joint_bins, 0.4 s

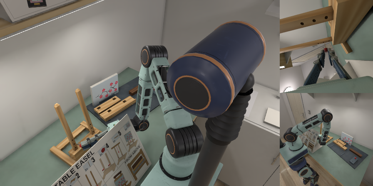R joints 38 60 12 132 93 72 86, 438 112 114, 51 85 -14, -20 -4 -98, 15. Torso joints 434. Base. Camera -108 512 1003, 41 -63 -66, -82 -57 4

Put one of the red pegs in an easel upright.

130 132 129 129 131 131 124 0 128 128 128 128
